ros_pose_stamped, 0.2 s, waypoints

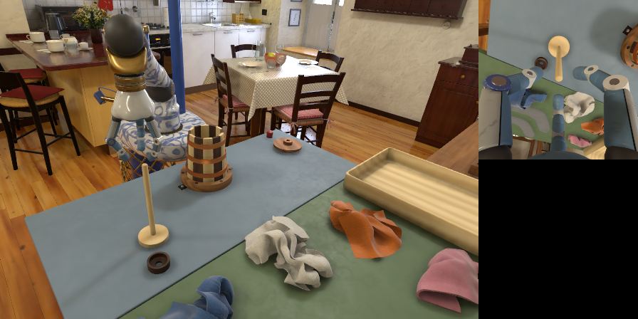R 553 -308 262, 0 -1 -100, 4 100 -1, 48, tips 0 -32 147, 27 16 147, -27 16 147. Base. Camera 1168 -542 598, -65 58 -49, 64 76 4
pose: {position: {x: 0.5526, y: -0.3075, z: 0.2618}, orientation: {x: -0.018, y: -1.000, z: 0.005, w: 0.002}}
gripper: {position: 0.0476}
thumb: {thumb_x: 0.0000, thumb_y: -0.0320, thumb_z: 0.1468}
index: {index_x: 0.0274, index_y: 0.0159, index_z: 0.1467}
middle: {middle_x: -0.0275, middle_y: 0.0159, middle_z: 0.1468}
base: {forward: 0.0000, left: 0.0000, turn_left: 0.000}

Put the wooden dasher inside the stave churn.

pose: {position: {x: 0.5582, y: -0.3038, z: 0.2485}, orientation: {x: -0.018, y: -1.000, z: 0.002, w: 0.001}}
gripper: {position: 0.0483}
thumb: {thumb_x: 0.0000, thumb_y: -0.0315, thumb_z: 0.1464}
index: {index_x: 0.0280, index_y: 0.0159, index_z: 0.1469}
middle: {middle_x: -0.0279, middle_y: 0.0160, middle_z: 0.1469}
base: {forward: 0.0000, left: -0.0001, turn_left: 0.000}
